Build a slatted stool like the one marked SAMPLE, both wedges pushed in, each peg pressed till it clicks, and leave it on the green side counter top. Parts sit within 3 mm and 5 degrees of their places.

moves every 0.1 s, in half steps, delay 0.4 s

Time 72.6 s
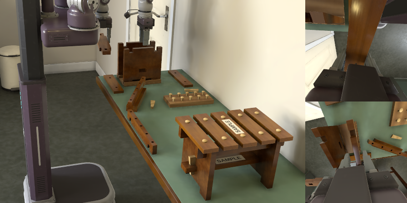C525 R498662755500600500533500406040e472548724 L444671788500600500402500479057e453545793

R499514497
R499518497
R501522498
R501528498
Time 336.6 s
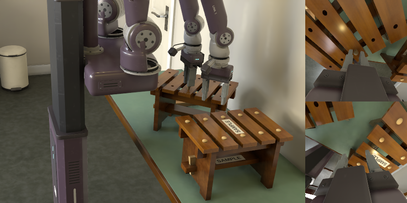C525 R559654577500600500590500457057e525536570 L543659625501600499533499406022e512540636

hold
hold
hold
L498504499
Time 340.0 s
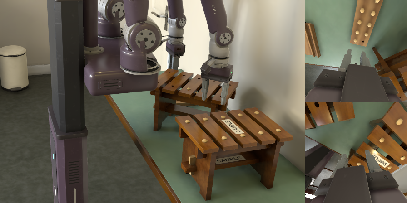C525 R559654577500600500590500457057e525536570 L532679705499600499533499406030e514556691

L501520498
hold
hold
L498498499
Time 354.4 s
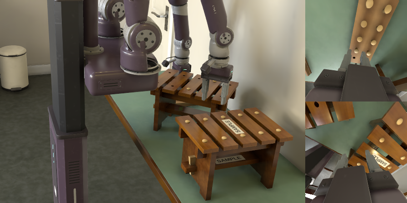C525 R559654577500600500590500457057e525536570 L542700709501600500533499406030e522578695

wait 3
L499506497
L499516497
L501522498
L501522498
L499516497
L498512499
hold
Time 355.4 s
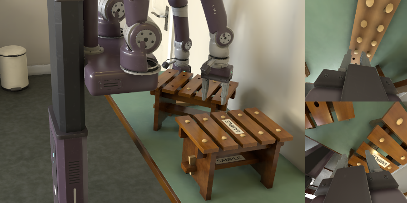C525 R559654577500600500590500457057e525536570 L542703709501600499533499406030e522579695

hold
hold
L499500497501502498470
hold
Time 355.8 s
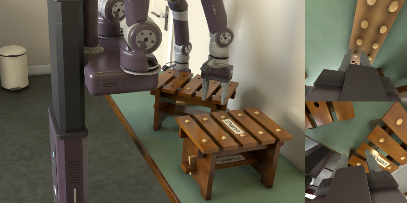C525 R559654577500600500590500457057e525536570 L543707709501600499533499406030e523583696

L498498499500500500500
hold
L498494499
L498486499
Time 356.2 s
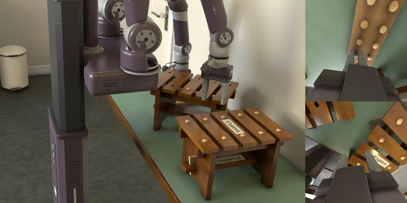C525 R559654577500600500590500457057e525536570 L543707709501600500532499405015e523584696

L498478499
L498472499
L498468499
L500468500
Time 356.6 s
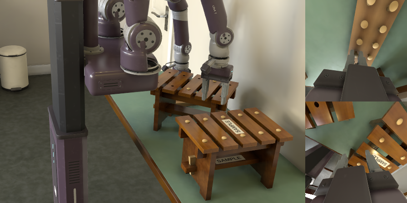C525 R559654577500600500590500457057e525536570 L542706709501600500533499405014e523583696

L499474497
hold
hold
hold
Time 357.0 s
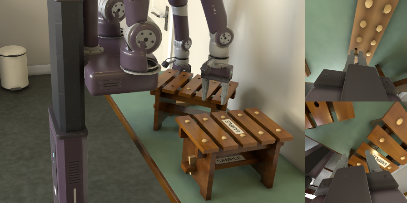C525 R559654577500600500590500457057e525536570 L542700709501600500533499405014e522578695

hold
L500478494502500501500
L502456484
L506430472499500502500
L506408466
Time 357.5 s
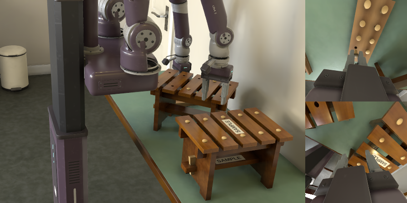C525 R559654577500600500590500457057e525536570 L542698709501600500533499405014e522576695

L508392460
L510386457
L513386449499500502500
L516394440
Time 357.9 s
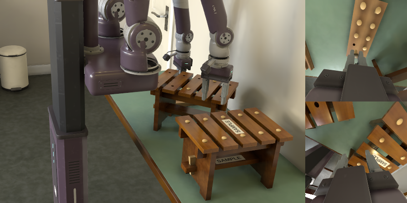C525 R559654577500600500590500457057e525536570 L543690706501600500533500406014e521568691

L522424418
L526456396
L530478385
L531492383
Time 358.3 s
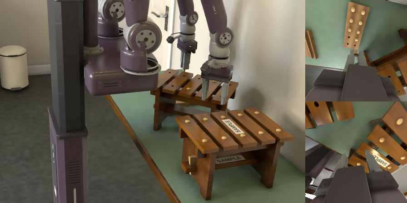C525 R559654577500600500590500457057e525536570 L546666697501600501533500406014e515548680

L528498395
L522500412
L515500437494500498500
L508500460493500495500
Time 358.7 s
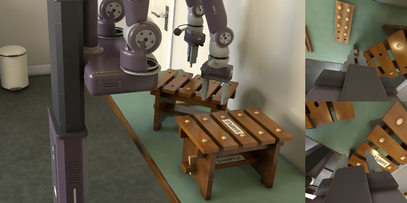C525 R559654577500600500590500457057e525536570 L551654676500600501533501406014e514540666

L503500480
L500500494496500499500
hold
L497498501
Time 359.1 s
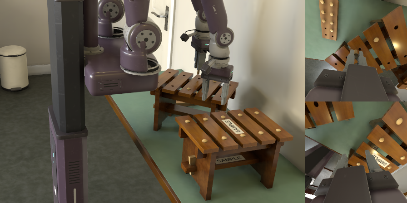C525 R559654577500600500590500457057e525536570 L556654657500600500533500406014e516540655

hold
hold
hold
hold
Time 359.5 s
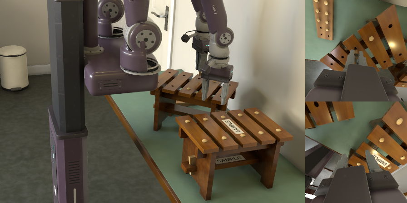C525 R559654577500600500590500457057e525536570 L557655655502600497533497406014e516540655

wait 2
L497502501
L497508501
L497510501
L497508501
L500508500
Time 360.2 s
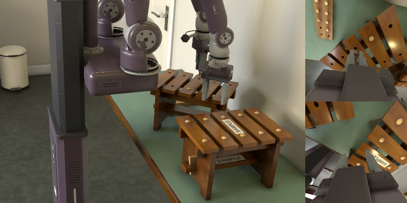C525 R559654577500600500590500457057e525536570 L557655655502600497533497406014e516540655

L498508499
L498510499
L497510501
L497508501
